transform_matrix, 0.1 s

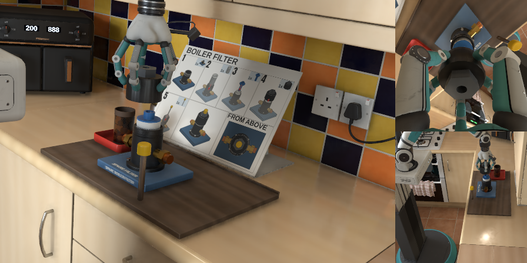R 566 220 236, 0 1 -100, -100 8 0, 75, tips 0 -44 146, 43 -14 146, 27 37 146, -27 37 146, -43 -14 146. Base. Camera -62 -680 477, 63 71 -30, 76 -64 11
matrix: -0.081 -0.997 0.000 0.566 -0.997 0.081 0.006 0.220 -0.006 0.001 -1.000 0.236; gripper: 0.075; thumb: 0.000 -0.044 0.146; index: 0.043 -0.014 0.146; middle: 0.027 0.037 0.146; ring: -0.027 0.037 0.146; little: -0.043 -0.014 0.146
base: 0.000 0.000 0.000

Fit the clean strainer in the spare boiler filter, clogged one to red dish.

matrix: 0.050 -0.999 0.001 0.574 -0.999 -0.050 -0.003 0.207 0.003 -0.001 -1.000 0.218; gripper: 0.060; thumb: 0.000 -0.022 0.138; index: 0.014 -0.004 0.135; middle: 0.006 0.011 0.133; ring: -0.007 0.012 0.134; little: -0.014 -0.005 0.135
